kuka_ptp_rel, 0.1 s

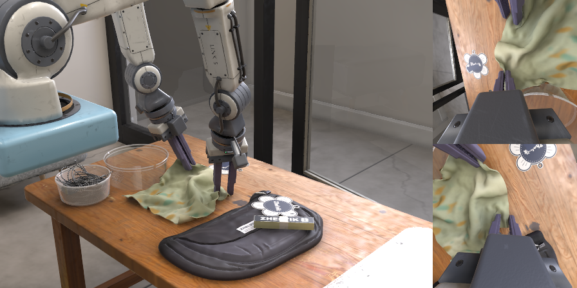R joints -6 69 97 79 15 -129, 744 -80 465, 17 26 -95, 85 -53 0, 18. L joints -17 64 106 -1 -14 -70, 750 42 491, 38 -12 -92, -92 -6 -38, 3. Torso joints 481. Camera -44 -890 1018, 64 68 -36, 72 -69 -2

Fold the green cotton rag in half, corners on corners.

R: GRIP(18.2)
L: GRIP(0.0)
